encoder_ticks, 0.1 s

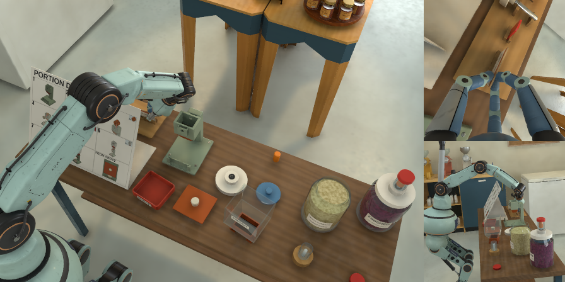R joints 15 50 69 38 67 -36, 575 -26 53, -1 55 -84, 100 2 0, 1, tips 0 -10 147, 6 4 146, -6 4 146. Torso joints 210. Base. Camera -179 -622 1203, 53 24 -82, 44 -90 2
2219,2613,2835,2480,2809,1637,1,0,-10,147,6,4,146,-6,4,146,210,0,0,2048

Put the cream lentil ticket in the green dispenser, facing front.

2219,2613,2836,2480,2809,1637,0,0,4,139,-8,-5,136,7,-6,137,210,0,0,2048
